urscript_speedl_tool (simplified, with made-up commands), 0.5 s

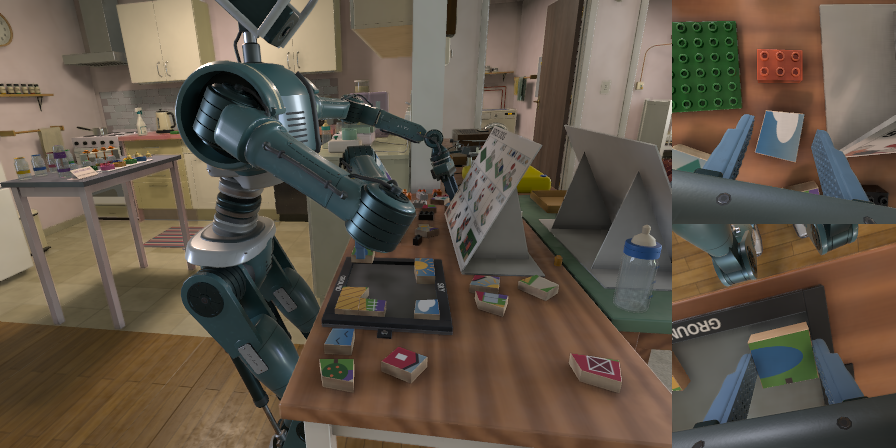R 45 345 847, 1 100 0, 20 0 98, 52. L 394 351 1309, 34 93 -17, -44 0 -90, 55. Base. Camera 405, -2 32 95, 100 5 0

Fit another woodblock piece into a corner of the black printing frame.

right: speedl(in_tool([-0.001, 0.002, 0.032, 0.00, 0.00, 0.00]), a=5)
right: rq_move(142)
left: speedl(in_tool([-0.014, -0.004, 0.018, 0.01, 0.01, 0.02]), a=5)
left: rq_move(127)
set_base([0.000, 0.000, 0.000])
